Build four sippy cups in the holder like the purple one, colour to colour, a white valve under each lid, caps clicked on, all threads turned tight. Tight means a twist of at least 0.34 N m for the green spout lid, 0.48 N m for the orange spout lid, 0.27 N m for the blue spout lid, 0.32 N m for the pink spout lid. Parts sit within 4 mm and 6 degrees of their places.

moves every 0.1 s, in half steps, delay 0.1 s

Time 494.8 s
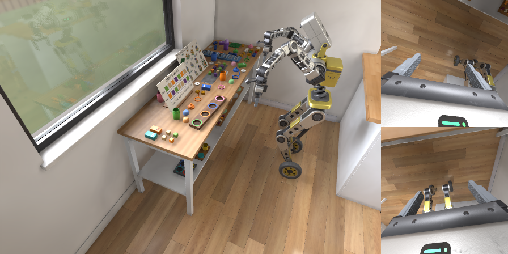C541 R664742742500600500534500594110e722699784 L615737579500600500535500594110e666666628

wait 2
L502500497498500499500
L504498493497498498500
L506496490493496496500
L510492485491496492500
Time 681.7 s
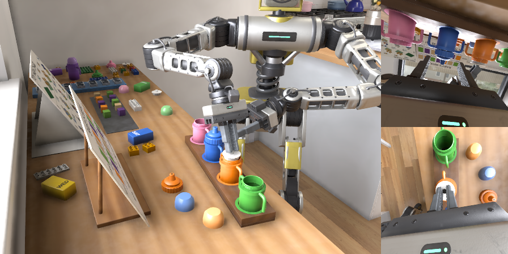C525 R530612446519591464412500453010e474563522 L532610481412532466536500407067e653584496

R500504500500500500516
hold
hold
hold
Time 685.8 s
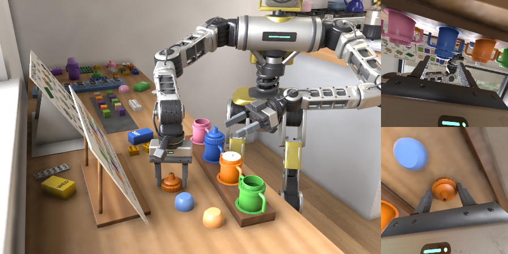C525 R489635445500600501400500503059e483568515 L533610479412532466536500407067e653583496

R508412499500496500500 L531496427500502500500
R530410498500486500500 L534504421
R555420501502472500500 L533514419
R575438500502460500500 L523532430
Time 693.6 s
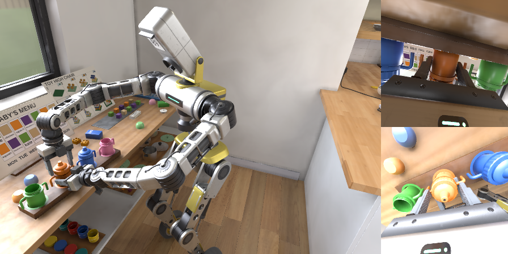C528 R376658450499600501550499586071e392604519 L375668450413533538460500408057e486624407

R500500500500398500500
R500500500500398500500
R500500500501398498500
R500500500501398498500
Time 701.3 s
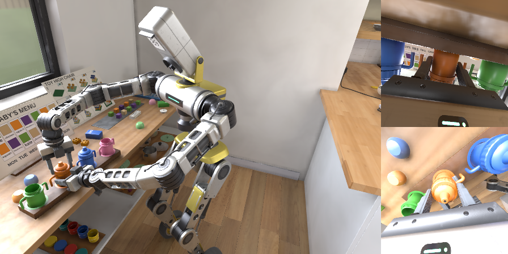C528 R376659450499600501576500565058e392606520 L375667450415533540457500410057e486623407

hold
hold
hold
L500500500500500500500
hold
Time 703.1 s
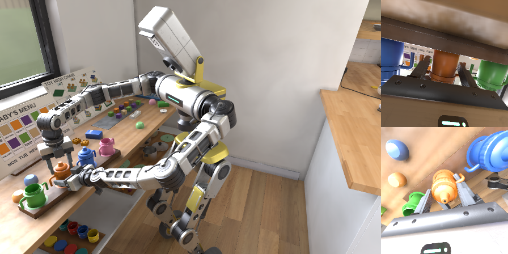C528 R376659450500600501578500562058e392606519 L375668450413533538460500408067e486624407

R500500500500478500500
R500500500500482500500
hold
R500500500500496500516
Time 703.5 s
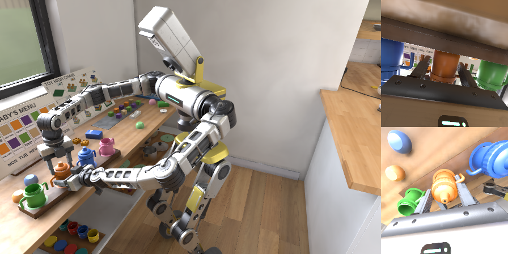C528 R376659450499600501568500573058e392606519 L375668450414533538460500408067e486624407

hold
hold
hold
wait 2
R500478500 L515494494
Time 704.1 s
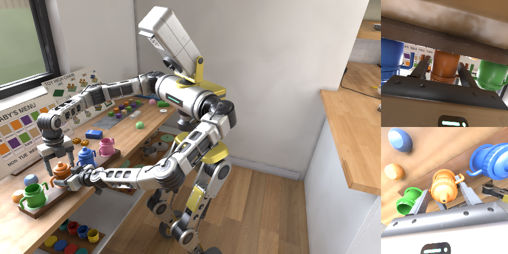C528 R376659450499600501567500574074e392606519 L375668450414533538460500408067e486624407

R500452500 L530486488
R497428500502496501500 L544476479
R490422503500490503500 L548468477
R475448506501474508500 L539456482
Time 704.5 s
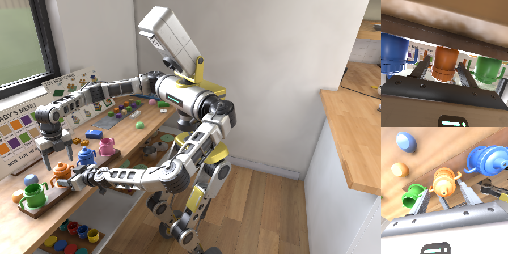C528 R375649450499600501566500575074e392602519 L381665447413533538460500408067e492623401

R460486512502456514497 L526448490
R450510515502448517500e494492518 L515456494
R452520513501448518500 L508470496
R452526513501448518500 L503484500
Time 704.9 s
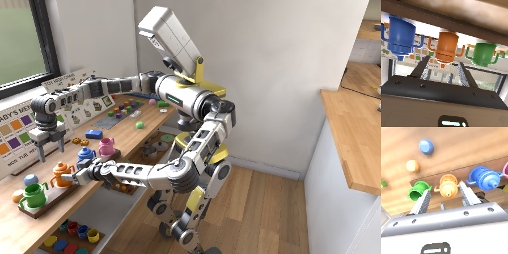C528 R366644452488599500537505593071e391598523 L388654444413533538460500408067e497613394

R452530513501448518500
R453532511501448518500
R454534510502448517500
R454536510502448517500
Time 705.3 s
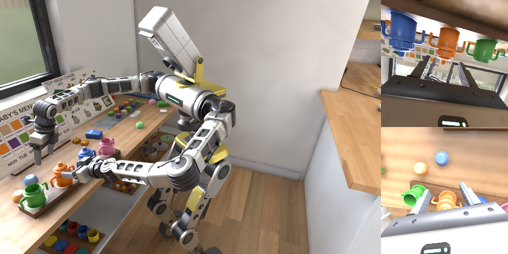C528 R357650455477597494502507600071e390600527 L388653444414533538460500408067e497612394

R453536511501450518500
R456536511501450518500e497512530
R460534509500454516500e497508526
R469526507501466511500
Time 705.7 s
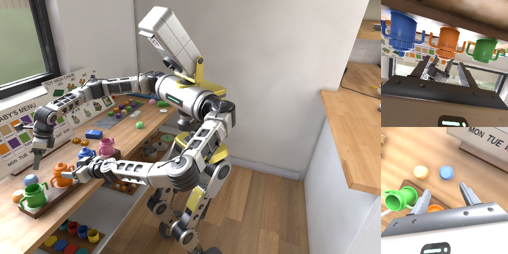C528 R346659457467593483459503591071e389604535 L388653444414533538460500408067e497613394

R481518505501476508500
R490510503
hold
R498498499500500500500
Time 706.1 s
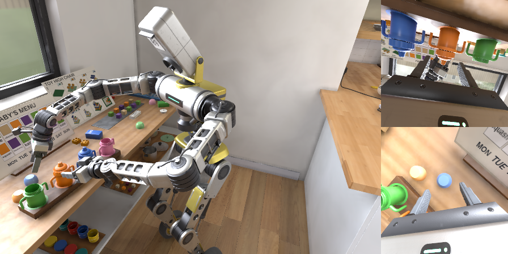C528 R342662458466591478446500584071e389605536 L388653444414533538460500408067e497612394

R500498500
hold
hold
hold
R492520494
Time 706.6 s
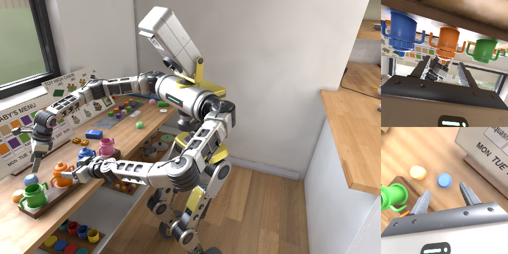C528 R342662458466591478446500584071e389605536 L388653444414533538460500408067e497612394

R486540489
R483556486500498500500
R481558485
R483548486
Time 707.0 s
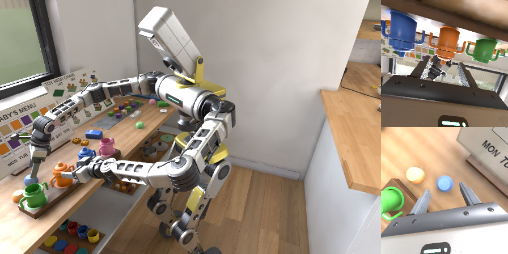C528 R339670456466591478446500584071e390609532 L388653444414533538460500408067e497612394

R487532490
R494516498
hold
hold
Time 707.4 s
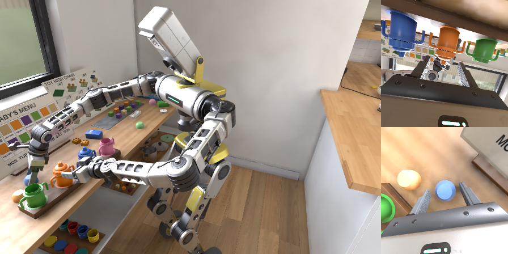C528 R337678454466591478445500584071e392613527 L388653444414533538460500408067e497612394

hold
R500500500500500500473
hold
hold
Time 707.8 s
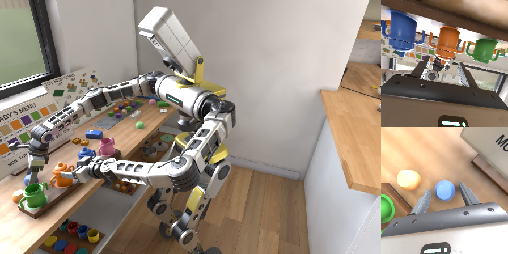C528 R337678454466591478445500584050e392613527 L388653444414533538460500408067e497612394

hold
hold
hold
R500476500
R500450500
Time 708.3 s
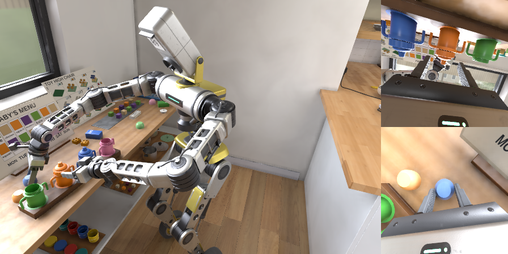C528 R337677454466591478445500584047e392613527 L388653444414533538460500408067e497612394

R505426504
R518416509e487456530
R538416520500498500500e486454547
R557428527500494500500
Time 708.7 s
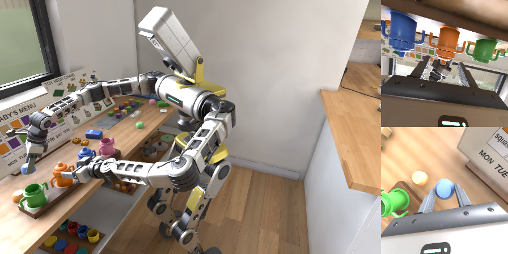C528 R341658456466591477445500583047e389603535 L388653444414533538460500409067e497612394

R571440533500490500500
R583452534501488498500
R588462536501486498500
R590470537501486498500
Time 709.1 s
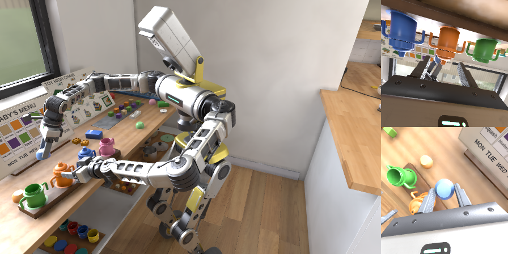C528 R358647464468591475438500578047e388599549 L388653444414533538460500409067e497613394

R593476537500486497500e506486551
R594482538500486497500e508488552
R590490537500486500500e508492545
R585494534501486498500
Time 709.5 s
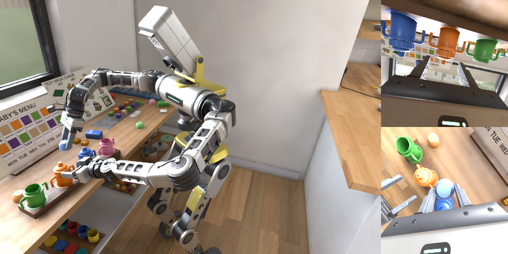C528 R378642472470591471430500571047e390597560 L388653444414533538460500409067e497613394

R566496526501488498500
R545498517 L501500498
R524502509501496498500
hold
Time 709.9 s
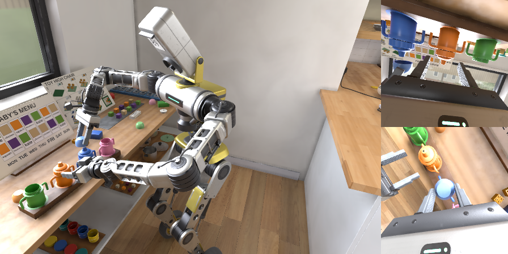C528 R389642477472591470426500567047e391596564 L388653444414533538460500408067e497612394

hold
hold
hold
R504514501
R506528502
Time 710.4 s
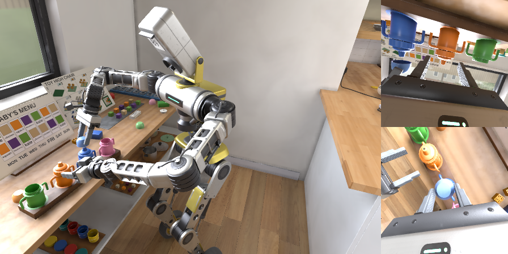C528 R389642477473591470425500567047e391596564 L388653444414533538460500408067e497613394

R505534504
R502534501
R500530500
R500522500
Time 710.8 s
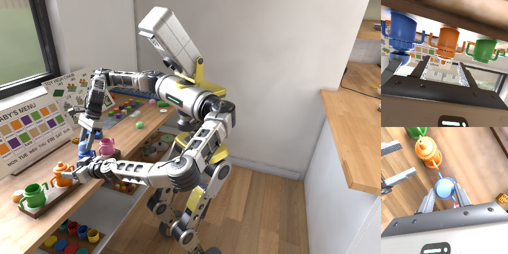C528 R390650477473592470425500567048e391600564 L388653444414533538460500408067e497613394

R500512500
R502504501500500500517
R500502500
hold
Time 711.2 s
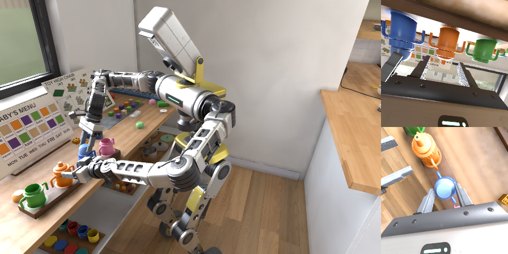C528 R390652477473591470426500567064e391600564 L388653444414533538460500408067e497612394

hold
hold
hold
R505480507
R511464511501500498500
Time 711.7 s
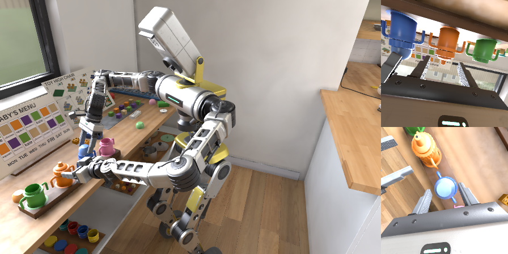C528 R390651477473591470426500567066e391600564 L388653444414533538460500408067e497613394

R508464509513500487500
R500474503526500477500
R495484493532500472500
R493494492533500470500e486484433
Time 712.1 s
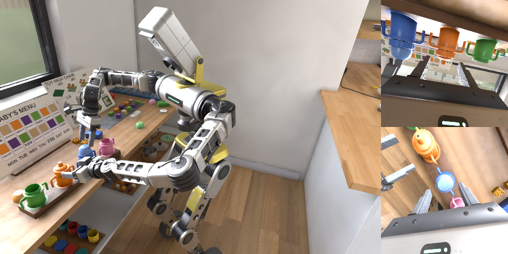C528 R391644478484597482426500567066e390597561 L388653444414533538460500408067e497613394

R493498492527500475500
R497498495518500484460
R500500497509500492460
R498502499501500498460
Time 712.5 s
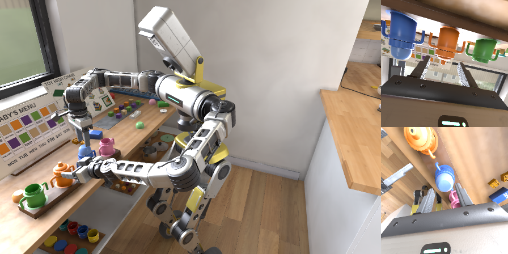C528 R390644477500600500426500567036e388595550 L388653444414533538460500408067e497612394

R499502502500500500475
hold
hold
R498502499
R498510499
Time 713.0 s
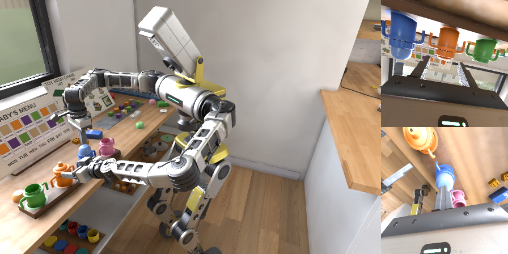C528 R390644477501600500425500567000e388595549 L388653444414533538460500408067e497612394

R500518500
R502522501
R500522500
R500522500
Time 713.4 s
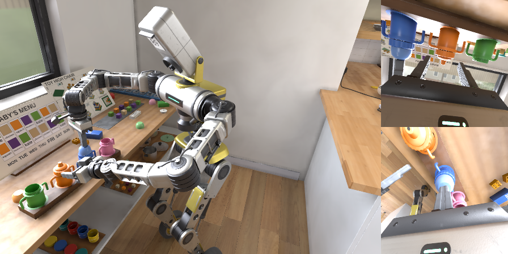C528 R390647477500600500425500567000e388596549 L388653444414533538460500408067e497612394

R500532500
hold
hold
hold
